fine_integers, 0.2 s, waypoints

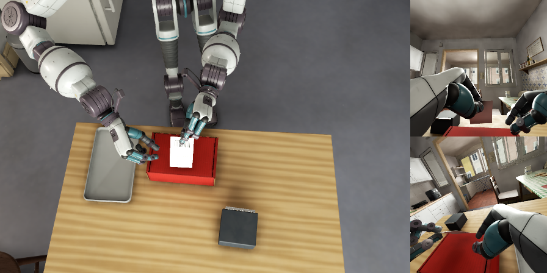R 616 -227 134, 24 76 -61, 96 -27 5, 2, tips 22 42 153, 24 74 155, 8 55 93. L 615 -119 194, 60 -63 -50, -70 -11 -70, 0, tips 22 -51 152, 25 -68 154, 9 -55 82. Camera 1110 -155 1295, -40 9 -91, 20 98 1
61637,-22654,13409,-19235,-14996,-9923,213,2179,4195,15317,2399,7423,15476,824,5472,9304,61496,-11901,19395,-17002,20503,-15432,0,2158,-5096,15230,2468,-6789,15435,878,-5501,8177

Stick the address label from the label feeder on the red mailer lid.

61600,-22677,13415,-19234,-14996,-9925,214,2185,4167,15323,2395,7447,15482,840,5421,9241,61474,-11913,19383,-16998,20521,-15437,0,2258,-5403,15144,2496,-6449,15328,878,-5502,8199
